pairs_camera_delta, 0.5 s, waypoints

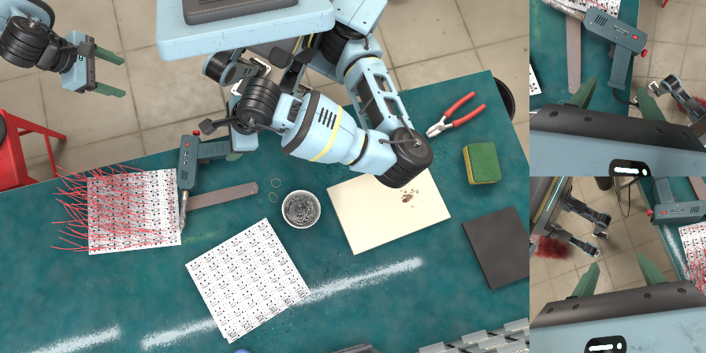R -326 -222 983, 57 12 81, 11 97 -22, 68. L -79 -82 996, -33 25 91, -11 -97 22, 71. Camera 1050, 0 -22 -98

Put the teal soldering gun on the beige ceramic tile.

R: position x=-3 y=-3 z=+0 rotation rx=+0.2 ry=-0.1 rz=-0.1 | L: position x=-23 y=+8 z=+59 rotation rx=-0.9 ry=-10.4 rz=+4.2
